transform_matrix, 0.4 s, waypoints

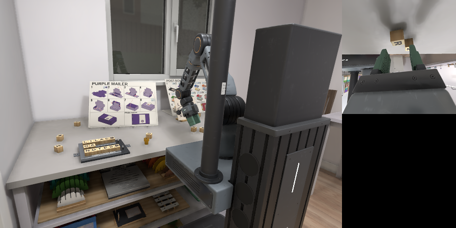R 392 -103 796, -46 -19 -87, 39 -92 0, 47. Base. Camera -454 525 1119, 85 -47 -26, -48 -88 3
matrix: 0.796 0.393 -0.460 0.392 0.343 -0.920 -0.192 -0.103 -0.498 -0.005 -0.867 0.796; gripper: 0.047
base: 0.000 0.000 0.000

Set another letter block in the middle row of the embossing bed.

matrix: 0.796 0.396 -0.458 0.390 0.348 -0.918 -0.188 -0.106 -0.495 -0.010 -0.869 0.779
